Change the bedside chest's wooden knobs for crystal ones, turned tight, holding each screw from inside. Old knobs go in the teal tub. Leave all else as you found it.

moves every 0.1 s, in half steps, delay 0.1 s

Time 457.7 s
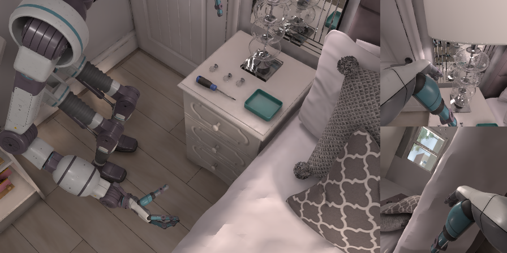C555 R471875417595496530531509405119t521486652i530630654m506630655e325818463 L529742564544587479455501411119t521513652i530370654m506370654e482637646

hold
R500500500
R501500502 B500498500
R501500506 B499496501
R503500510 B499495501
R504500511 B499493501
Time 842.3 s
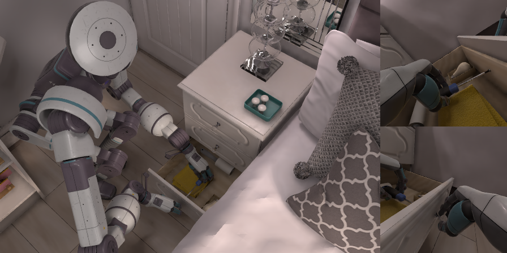C555 R471958447530593523583486446016t522540653i534574655m508577654e411849358 L505955487520596483424527560025t521466653i533422655m509420654e396898594

R506498494526500531500t500515496i498493498m500493498e507450471
R506500494526498531500t500512496m500494498e506452474
R506500494525498532500t500514496m500493498e507452476
R506500494525500532500t500511497i499494498m500494498e510456481
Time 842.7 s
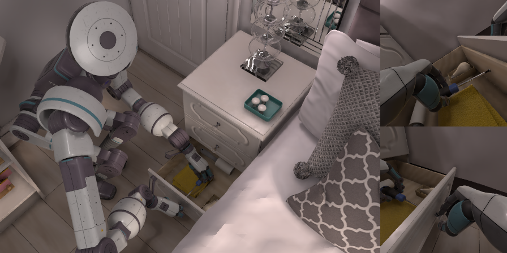C555 R471958447509591540583515446016t522540653i534575655m508578654e413839352 L505955487520596483424527560025t521466653i533422655m509420654e396898594

R506500494525500529500i499493498e516456484
R506502494525498529500
R505502497523498529500t500513496m500493497 L496500497
R503500496515500519500t499511497m500494498
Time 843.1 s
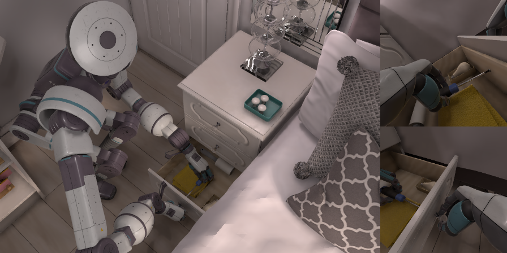C555 R472958446493584554578539451016t522540653i534575655m508578654e417831349 L505955487520596483424527560025t521466653i533422655m509420654e395898594

R497498495t499512497
Rt499514496i498491497m500492497 L499500498
Rt500515495m500491496
Rt500515495i498489496m500490496
L496500497
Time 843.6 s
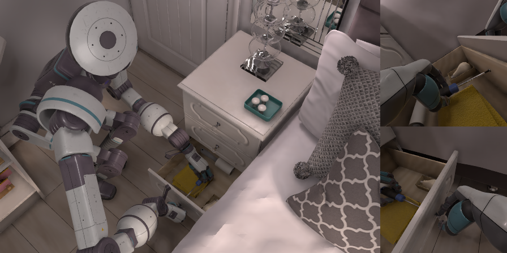C555 R471958446490582557577543452015t522542653i534575655m509579654e417829349 L505955487520596483424527560025t521466653i533422655m509420654e396898594

hold
hold
R500500500500500500500 L499500498
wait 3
R500500500500500500500
hold
hold
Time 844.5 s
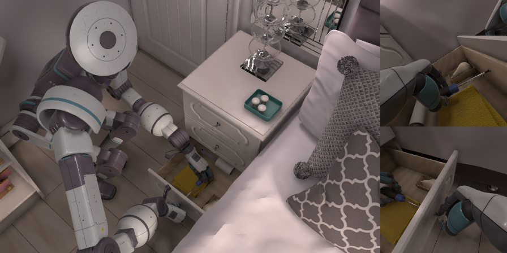C555 R471958446490581557576544452015t521541653i534575655m509578654e417829349 L505955487520596483424527560025t521466653i533422655m509420654e396898594

hold
R500500500500500500500
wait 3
R497500499t500512496i498492497m500492497
R497500499497500499500t500505499i499497499m500497499
R497500499t500499500i500501500m500501500
R497500499498498497500
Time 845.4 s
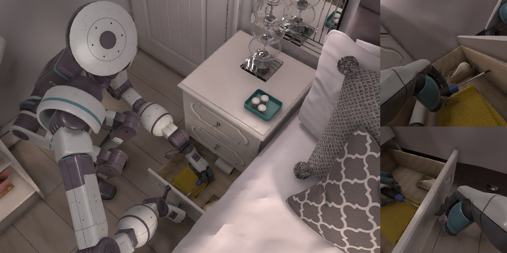C555 R471958446490582557576543452017t522541653i534576655m509580654e417829349 L505955487520596483424527560025t521466653i533422655m509420654e396898594

R496502497504500486500t500499500
R496502497508502477500t500499500i500500499m500500499
R494504497511504471500t500497500i500502500m500502500
R494504497513506465500t500493500i499508500m500507500
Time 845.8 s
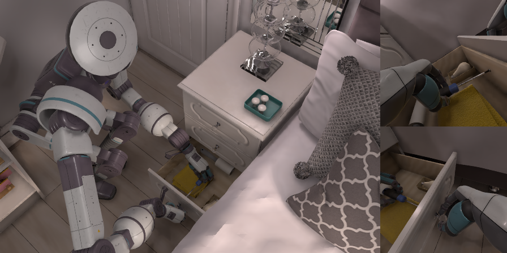C555 R471958446498580560580537453020t522539653i535578655m509581654e407833348 L505955487520596483424527560025t521466653i533422655m509420654e396898594

R494506497514506463500t500489500i499511500m500512500e414540506
R494506497514506463500t500488500i499511499m500511500
R496504497511504474500i500507500m500505501
R496502497506504483500
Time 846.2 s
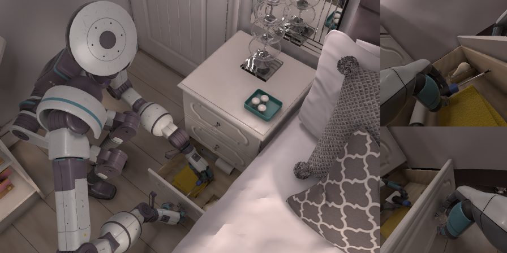C555 R470959446518572567586521453044t522527653i533589654m509593654e392840350 L505955487520596482424527560025t521466653i533422655m509420654e396898594

R502500499504502486500m500498500
R498502501505502488500e468518509
R502500508506502490500e449528515
R500500509506502490500e430536523
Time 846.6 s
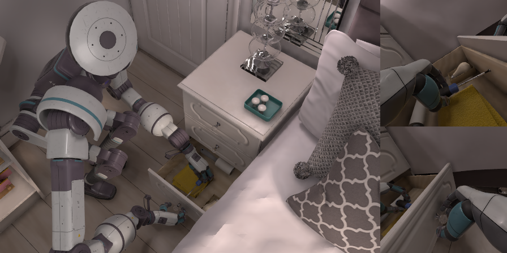C555 R471959447526567569587515453047t521525653i534592655m509591654e385844352 L505955487520596482424527560025t521466653i533422655m509420654e396898594

R499500498503502489500e422534525
R498502497503502489500e420534529
R504500507506500490500e421542539
R504498511506500490500e417546548
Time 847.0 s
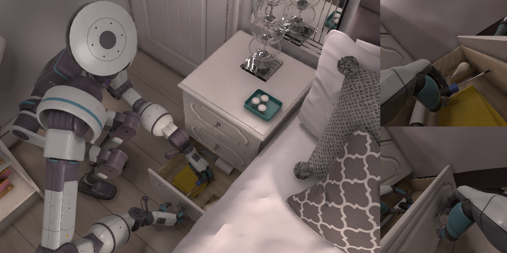C555 R471959447530564571588511453047t521525653i534592655m509591654e369852358 L505955487520596482424527560025t521466653i533422655m509420654e396898594

R500500500504502491500e412542551
R500500500504502491500e408546565
R519492522507500487500e401568598
R526486531507498484500e392586635
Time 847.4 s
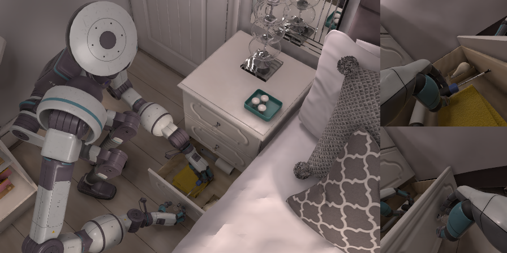C555 R472958448534560573588507453046t521524653i533590654m509591654e350862372 L505955487520596482424527560025t521466653i533422655m509420654e396898594

R511492517505500488500e383584661
R482508485499504494500i503507501 L492502493t506462486i498518494
R476516477501504493500i503508502 L494502497
R485510485504504486500i502503501e436556686 L498502501
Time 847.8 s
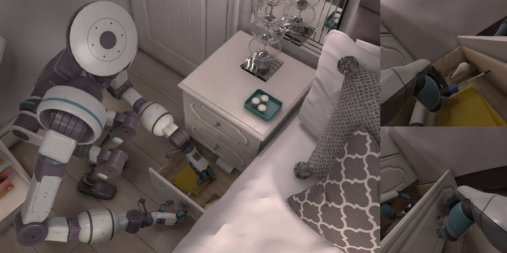C555 R470959446539556573588502452047t521524653i534592655m509591654e327876406 L506955487520596482424527560025t521466653i533422655m509420654e396898594

R495504498507504480500i500499500e472548655 L501500502
R500502500509504475500 L500500500
R498506501511504471500e514542636 L499500498
R499506503514504467500e529536610
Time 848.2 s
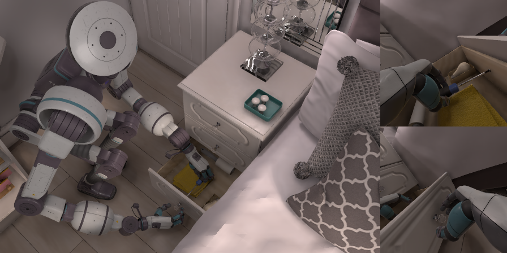C555 R470960446548546575586492450047t522524653i534592655m509591654e325886438 L506955487520596482424527560025t521466653i533422655m509420654e396898594

R498508501515504464500e540532576
R500508500515504464500e544530551
R501508502516504466500e549528530 L496500497
R502508503516504466500e552526512
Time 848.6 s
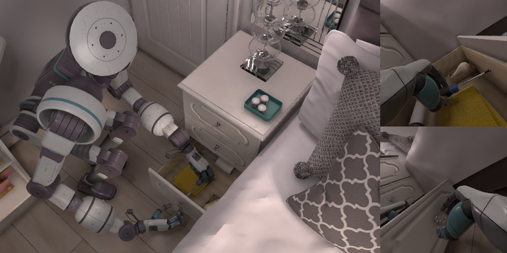C555 R469960446560522577580474445047t522524653i534591655m509591654e333892451 L506955487520596483424527560025t521466653i533422655m509420654e396898594

R501508502514504467500e556524498 L499500498t504462486
R509504495513502470500e556522485
R526496485509502479500e548518467
R533486482505500488500e530508458 L496502497
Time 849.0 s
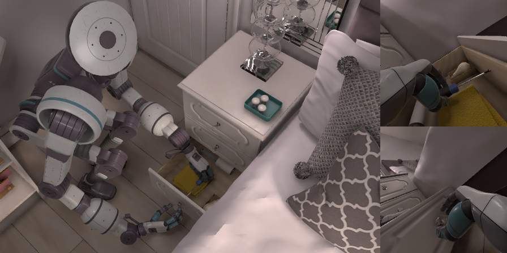C555 R471960445565502576571463440047t522524653i534591655m509591654e344896448 L506955487520596483424527560025t521466653i533422655m509420654e396898594

R521480488e504498466 L496500497
R510478494t500504500e489494476 L497500499
R511478496t501509500e488492479
R516480491t501511500e496494480
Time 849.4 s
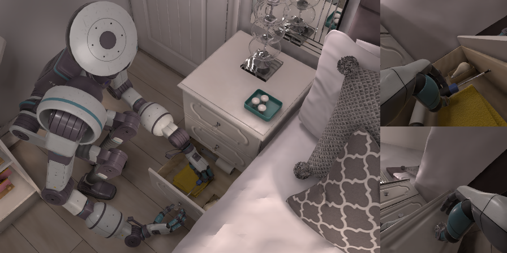C555 R474957443565500576571462440055t521516653i534591655m509591654e343895442 L505955487520596483424527560025t521466653i533422655m509420654e396898594

R521484488t501514500
R523494487t499518499
R524502486t495519498
R521512488t491515498
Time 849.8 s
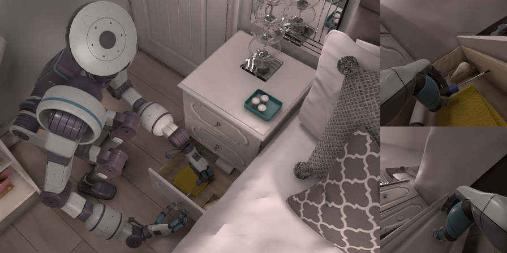C555 R477954441564500577571462440047t530525654i534591655m509591654e345896439 L505955487520596483424527560025t521466653i533422655m509420654e396898594

R514520492t489507498
R505522497t493500500 Lt503462486
R501522502t496496500
R496520505t498494501
